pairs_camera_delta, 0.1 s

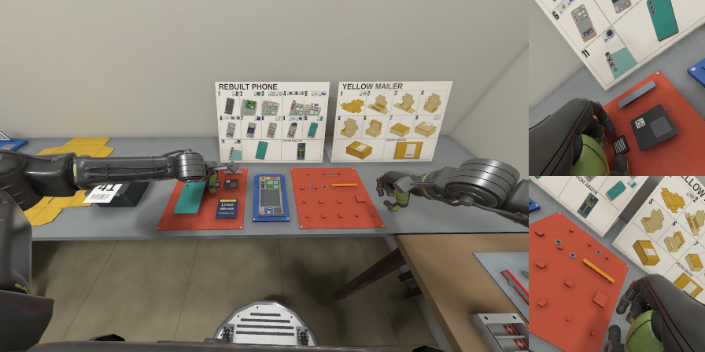R 340 71 506, -1 69 72, -1 -72 69, 7, tips 17 31 107, 18 63 108, 7 44 74, -10 40 66, -22 39 60. L -177 33 644, 0 67 74, 10 74 -67, 18, tips 17 -24 107, 17 -70 107, 7 -43 74, -10 -41 66, -21 -39 60. Base. Camera 491, 0 -69 -73

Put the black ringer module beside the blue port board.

R: position x=+0 y=+0 z=+0 grip=-1 thumb thumb_x=+0 thumb_y=+0 thumb_z=+0 index index_x=+0 index_y=+0 index_z=+0 middle middle_x=+0 middle_y=+0 middle_z=+0 ring ring_x=+0 ring_y=+0 ring_z=+0 little little_x=+0 little_y=+0 little_z=+0 | L: position x=+0 y=+4 z=+4 rotation rx=+0.1 ry=+0.0 rz=+0.0 grip=+1 thumb thumb_x=+0 thumb_y=+0 thumb_z=+0 index index_x=+0 index_y=+0 index_z=+0 middle middle_x=+0 middle_y=+0 middle_z=+0 ring ring_x=+0 ring_y=+0 ring_z=+0 little little_x=+0 little_y=+0 little_z=+0 | base forward=+0 left=+0 turn_left=+0.0
